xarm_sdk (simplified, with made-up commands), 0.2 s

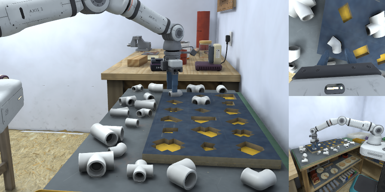R 718 343 72, 0 0 -100, 10 -100 0, 52. Base. Camera 404 -880 349, 16 96 -24, 99 -16 -1
arm.set_servo_cartesian([718.4, 342.9, 72.0, -179.9, 0.1, 5.5])
arm.set_gripper_position(398)
base.move(0.0, 0.0, 0.0)

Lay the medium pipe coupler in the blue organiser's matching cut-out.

arm.set_servo_cartesian([685.7, 352.4, 94.7, -179.9, 0.1, 7.5])
arm.set_gripper_position(454)
